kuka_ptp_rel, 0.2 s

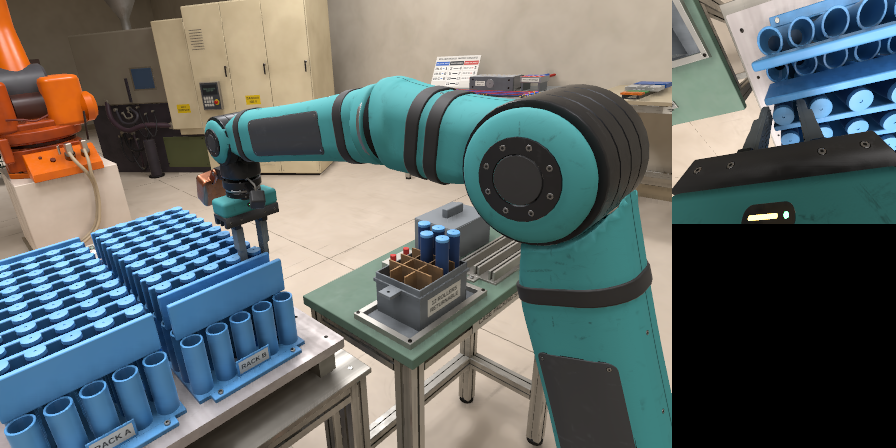R joints 22 12 86 0 82 1, 728 -269 161, 0 0 -100, 40 92 0, 34. Camera 211 358 536, 43 -82 -38, -90 -44 -8

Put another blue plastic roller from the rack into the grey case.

PTP_REL {A1 -0.01, A2 0.04, A3 -0.03, A4 0.01, A5 0.06, A6 0.00}
GRIP(0.0)
